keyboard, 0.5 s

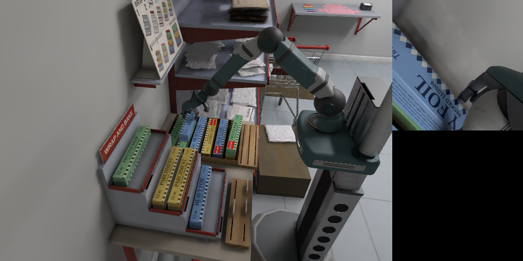R -38 840 1173, 4 98 19, -98 0 20, 26, tips 15 18 124, 16 74 125, 7 43 67. Base. Camera 1845, 0 62 78, 100 1 0

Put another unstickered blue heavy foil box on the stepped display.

> d93 f2 s20 i2 q1 l1 x14 index 0 -1 -1 middle 0 0 -3
